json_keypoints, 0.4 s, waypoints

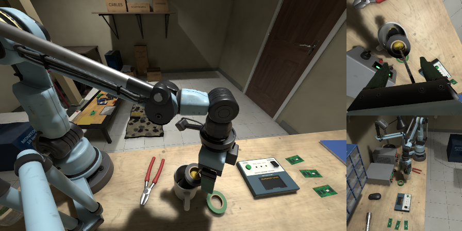R 252 -336 144, 4 -11 -99, 95 32 0, 82. Camera 61 -380 477, 55 55 -63, 71 -71 0
{"arm": {"points": [247.5, -322.9, 262.9, 203.5, -352.5, 143.8, 300.0, -319.9, 143.6]}}

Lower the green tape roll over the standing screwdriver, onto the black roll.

{"arm": {"points": [264.9, -385.2, 249.7, 214.0, -382.5, 129.8, 315.7, -388.6, 129.7]}}
